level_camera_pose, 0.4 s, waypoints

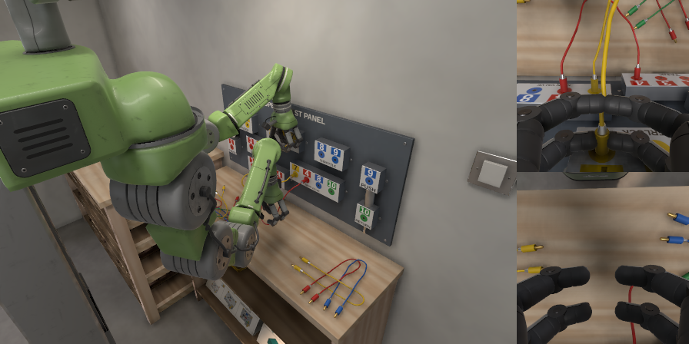R 0 674 818, 0 100 -1, -66 1 75, 20, tips 19 -18 131, 18 18 130, -18 18 131, -18 -18 131. L 71 502 992, 8 99 6, -64 1 77, 0, tips 18 6 129, 18 -4 130, -18 -11 129, -18 11 129. Base. Camera 805, -3 51 86, 100 6 0
R500669455500600499434501575020t500500500i500500500m500500500r500500500 L518625498508599506436501577000t500500500i500500500m500500500r500500500 B500500500

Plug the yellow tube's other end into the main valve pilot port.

R500669455500600499434501575021t500499500 L519624500508599507436500577001t500478481i500532467m500532472r500468471 B500501500
